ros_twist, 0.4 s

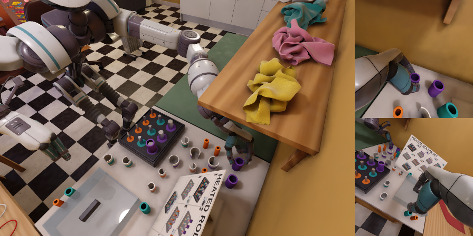R 490 -456 243, 1 -1 -100, 100 0 1, 29, tips 21 24 153, 22 91 155, 9 55 92. L 1011 -105 59, 31 -56 -77, -87 -49 0, 20, tips 22 -30 153, 23 -85 155, 9 -54 93. Base. Camera 960 -480 722, -33 53 -78, 87 50 -3

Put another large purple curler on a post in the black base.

right_twist: {linear: {x: 0.000, y: 0.000, z: 0.000}, angular: {x: 0.00, y: 0.00, z: 0.00}}
right_gripper: {position: 0.029}
right_thumb: {thumb_x: 0.000, thumb_y: 0.000, thumb_z: 0.000}
right_index: {index_x: 0.000, index_y: 0.000, index_z: 0.000}
right_middle: {middle_x: 0.000, middle_y: 0.000, middle_z: 0.000}
left_twist: {linear: {x: -0.018, y: 0.001, z: 0.025}, angular: {x: 0.00, y: 0.00, z: 0.00}}
left_gripper: {position: 0.002}
left_thumb: {thumb_x: 0.002, thumb_y: -0.032, thumb_z: -0.005}
left_index: {index_x: 0.007, index_y: 0.029, index_z: -0.005}
left_middle: {middle_x: 0.000, middle_y: 0.001, middle_z: -0.013}
cmd_vel: {linear: {x: 0.000, y: 0.000}, angular: {z: 0.000}}
